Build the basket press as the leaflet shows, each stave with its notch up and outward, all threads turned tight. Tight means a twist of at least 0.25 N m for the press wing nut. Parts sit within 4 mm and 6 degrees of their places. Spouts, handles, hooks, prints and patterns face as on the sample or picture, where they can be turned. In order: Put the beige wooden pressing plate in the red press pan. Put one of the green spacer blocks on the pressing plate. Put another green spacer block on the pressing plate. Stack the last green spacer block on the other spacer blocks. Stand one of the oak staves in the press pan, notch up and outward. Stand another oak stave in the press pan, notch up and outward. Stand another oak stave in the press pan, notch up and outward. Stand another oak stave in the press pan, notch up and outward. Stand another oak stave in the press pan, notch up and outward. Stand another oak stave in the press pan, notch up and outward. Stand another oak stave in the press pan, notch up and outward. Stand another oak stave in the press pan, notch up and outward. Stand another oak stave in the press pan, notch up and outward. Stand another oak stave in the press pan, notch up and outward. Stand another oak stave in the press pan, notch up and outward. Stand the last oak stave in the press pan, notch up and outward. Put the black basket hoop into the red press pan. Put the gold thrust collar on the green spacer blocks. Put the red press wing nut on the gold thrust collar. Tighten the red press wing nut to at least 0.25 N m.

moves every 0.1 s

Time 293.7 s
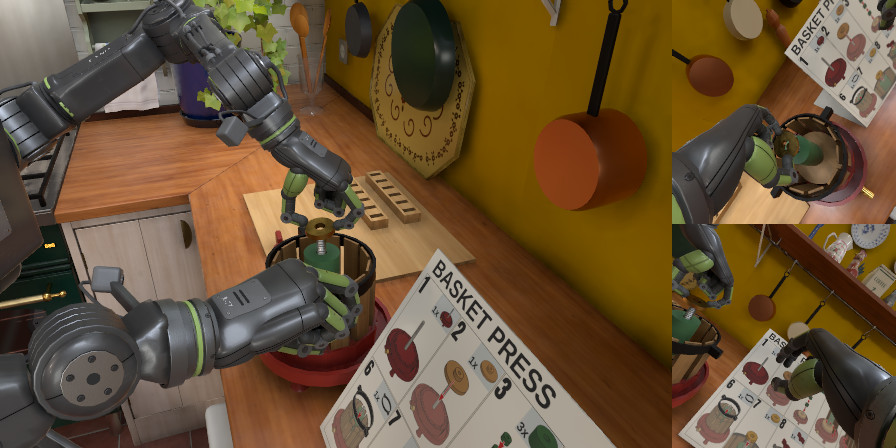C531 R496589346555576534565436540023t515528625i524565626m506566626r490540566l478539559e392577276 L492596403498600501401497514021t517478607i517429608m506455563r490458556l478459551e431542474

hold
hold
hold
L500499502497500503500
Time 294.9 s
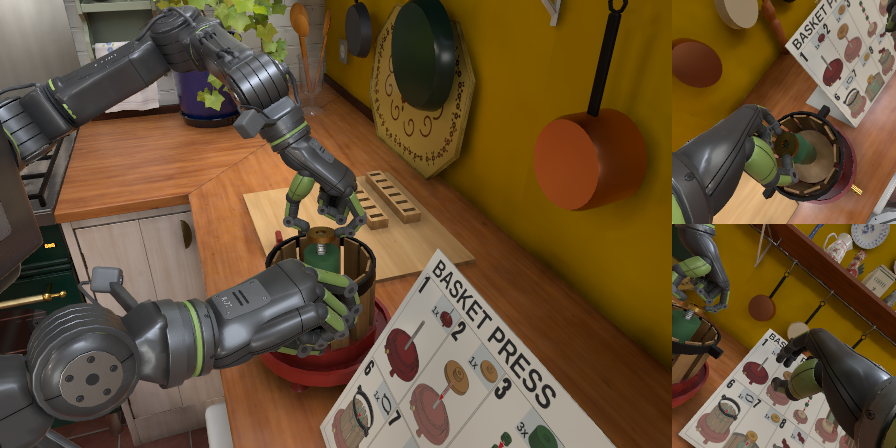C531 R496589346555576534565435540023t515528625i524565626m506566626r490540566l478539559e392577276 L493600404489599490401491514021t517478607i517429608m506455563r490458556l478459551e432546478

L499505501
L499505501
L499505502
L499505502
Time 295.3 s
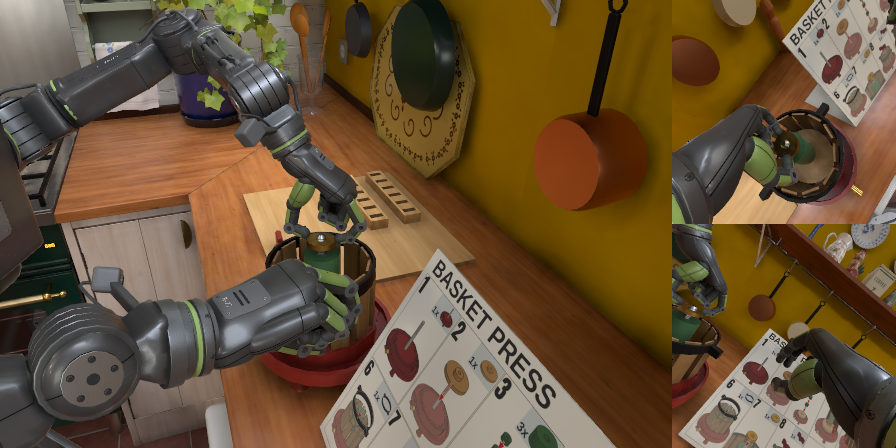C531 R496589346555576534565436540023t515528625i524565626m506566626r490540566l478539559e392577276 L493602403489599490402491515021t517478607i517429608m506455563r490458556l478459551e433547478

L499505502
L499504501
L499504501
L499504501
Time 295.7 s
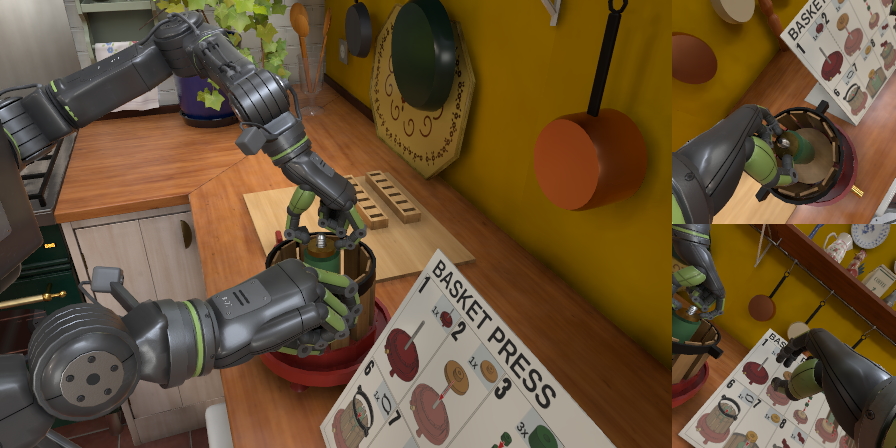C531 R496589346555576534565436540023t515528625i524565626m506566626r490540566l478539559e392577276 L493605403489599490401491514021t517478607i517429608m506455563r490458556l478459551e433549478

L499503502
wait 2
Lt500497499i501504499r500499500
Lt500499500i500501500r500500499
L499499501t500502500i500498500r500501500
